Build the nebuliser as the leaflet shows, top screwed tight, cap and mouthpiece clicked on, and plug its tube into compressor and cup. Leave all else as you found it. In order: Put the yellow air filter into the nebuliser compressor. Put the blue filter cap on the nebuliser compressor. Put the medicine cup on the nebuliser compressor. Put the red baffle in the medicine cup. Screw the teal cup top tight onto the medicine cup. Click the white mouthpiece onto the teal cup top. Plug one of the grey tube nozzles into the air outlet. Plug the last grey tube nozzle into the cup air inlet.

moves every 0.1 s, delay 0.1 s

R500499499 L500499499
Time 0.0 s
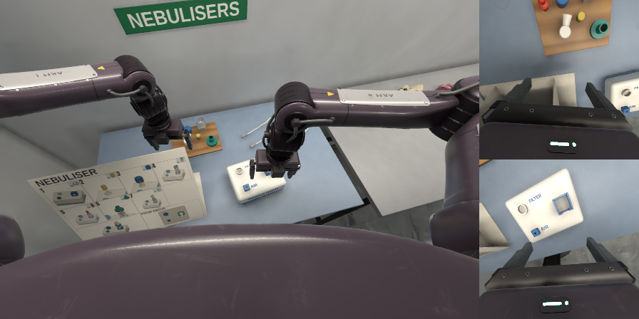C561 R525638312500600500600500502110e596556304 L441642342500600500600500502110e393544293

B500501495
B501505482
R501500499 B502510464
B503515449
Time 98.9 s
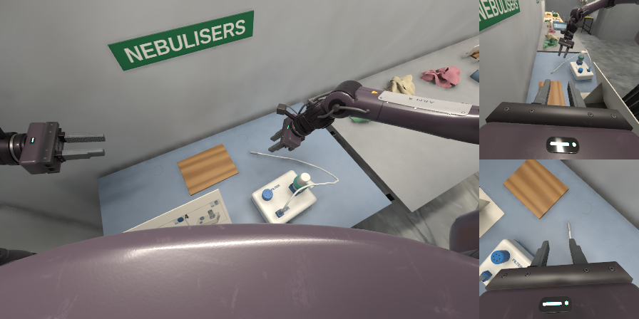C561 R529647350455589510524502597040e609556294 L416596315589535530532500405034e374523225

R484534520499501491500
R491532511500501495500
R498526504500500498500
R501519500e488507504
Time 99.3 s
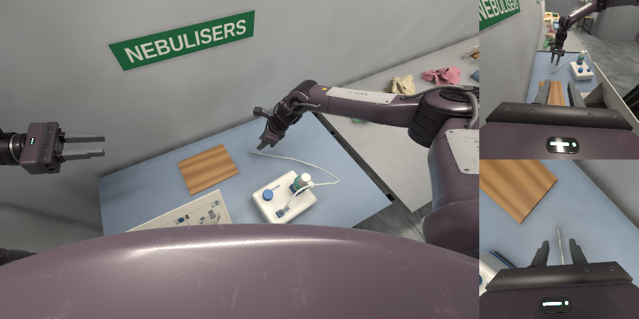C561 R521662360468594508526500597040e591562306 L417596315589534530532500405034e375523225

R502509498
R501502498
hold
hold
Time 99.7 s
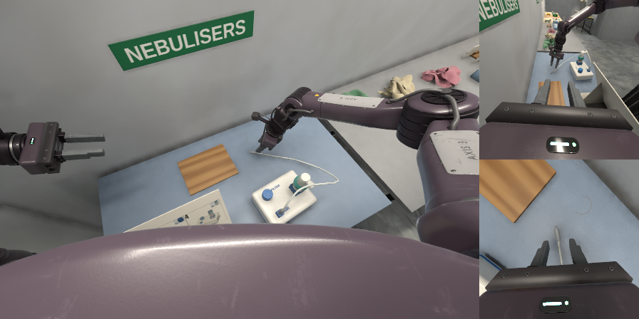C561 R521668360468594508526500597040e588564307 L417595315589534530532500405034e374523225

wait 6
R502499499
hold
hold
hold
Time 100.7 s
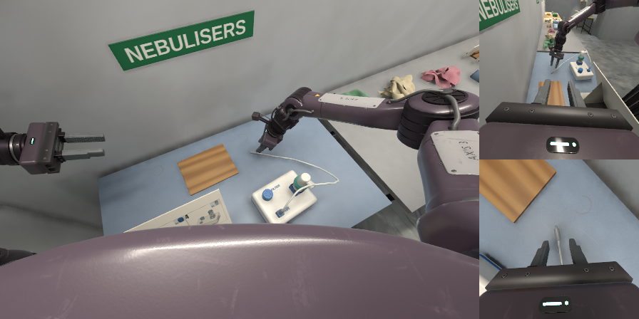C561 R521668360468594508526500597040e589564307 L417596315589534530532500405034e375523225

R499509499500498500500
R496518498500495500500
R494523498500495500500
R494522499501496500500
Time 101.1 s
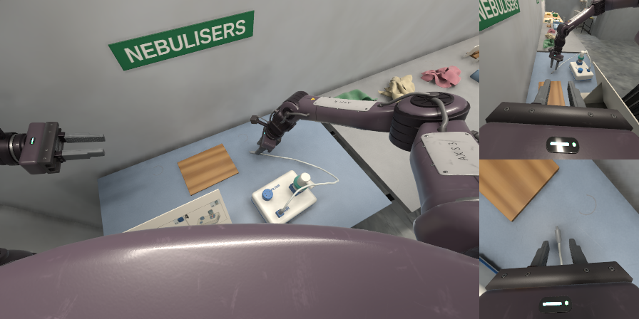C561 R520673360468594507521500598040e586566308 L417595315589534530532500405034e374523225

R495519499
R497513500
R499506499
hold
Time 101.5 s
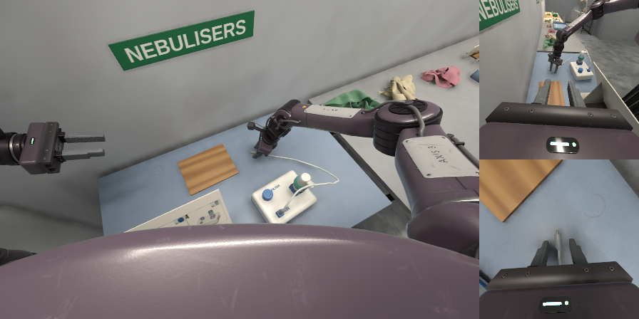C561 R518680360468594506519500598040e581571308 L417596315589534530532500405034e375523225

hold
R501499500500500500460
hold
R501500499
hold
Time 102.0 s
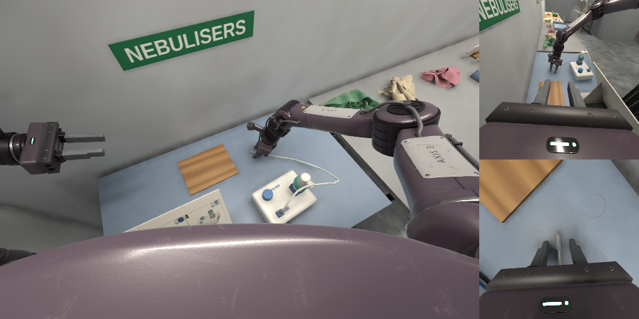C561 R518681360468594506519500598040e580572308 L417596315589534530532500405034e375523225

hold
hold
hold
hold
